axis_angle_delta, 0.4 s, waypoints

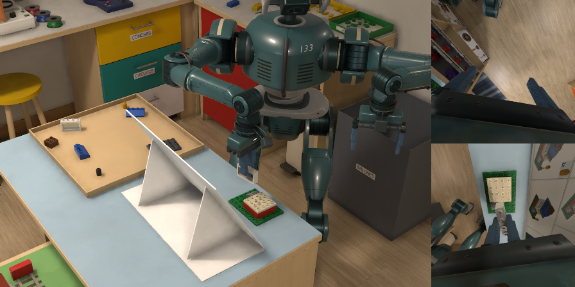R 539 -60 117, -1 1 -100, 83 -56 -2, 14. L 393 282 131, 0 0 -100, 0 100 0, 110. Base. Camera 1854 100 1079, -82 -15 -55, -18 98 0

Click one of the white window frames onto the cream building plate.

right position: 4.4 2.4 -2.4; rotation: -0.01 -0.06 -1.00 9.0; gripper: 0.0
left position: 0.0 0.0 0.1; rotation: -0.90 0.43 -0.06 0.1
base: 0.0 0.0 0.0
